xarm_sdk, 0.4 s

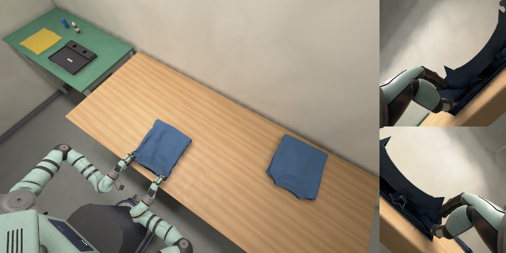R 495 -121 41, 80 -1 -60, 60 0 80, 30, tips 13 18 105, 18 60 105, 3 61 105. L 492 99 41, 80 -1 -60, -60 1 -80, 30, tips 13 -18 105, 18 -60 106, 4 -61 105. Base. Camera 458 -328 1048, 36 23 -90, 55 -84 1
right.set_servo_cartesian([494.8, -120.9, 40.8, 126.8, 0.1, 89.7])
right.set_gripper_position(313)
right.move_thumb(12.9, 18.3, 104.7)
right.move_index(17.5, 60.0, 105.2)
right.move_middle(3.4, 61.1, 105.2)
left.set_servo_cartesian([491.7, 99.2, 41.0, -126.9, 0.0, -90.6])
left.set_gripper_position(317)
left.move_thumb(12.9, -18.0, 104.6)
left.move_index(17.8, -60.4, 105.5)
left.move_middle(3.8, -60.9, 104.8)
base.move(0.0, 0.0, 0.0)

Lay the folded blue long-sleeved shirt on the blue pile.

right.set_servo_cartesian([492.0, -120.1, 42.6, 126.8, 0.1, 89.7])
right.set_gripper_position(314)
right.move_thumb(13.0, 18.3, 104.8)
right.move_index(18.2, 60.8, 105.4)
right.move_middle(3.5, 60.8, 105.2)
left.set_servo_cartesian([489.5, 99.4, 43.5, -126.9, 0.0, -90.6])
left.set_gripper_position(315)
left.move_thumb(12.7, -17.4, 104.3)
left.move_index(17.4, -60.1, 105.1)
left.move_middle(3.8, -61.3, 105.4)
base.move(0.1, 0.0, 0.0)
